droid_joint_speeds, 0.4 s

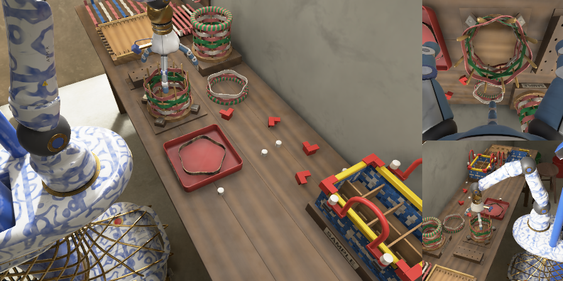R joints -24 15 -1 107 -1 58 -37, 443 162 159, 0 -2 -100, 50 87 -1, 142, tips 0 -96 138, 92 53 131, -82 47 139. Torso joints 475. Base. Camera 195 -593 757, 29 56 -77, 88 -48 -1

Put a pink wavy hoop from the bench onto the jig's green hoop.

[0.02, -0.09, 0.01, -0.12, 0.02, 0.20, -0.02, 0.00, 0.000, 0.000, 0.000, -0.012, -0.008, 0.010, 0.000, 0.000, 0.000, 0.000, 0.000, 0.000, 0.000]
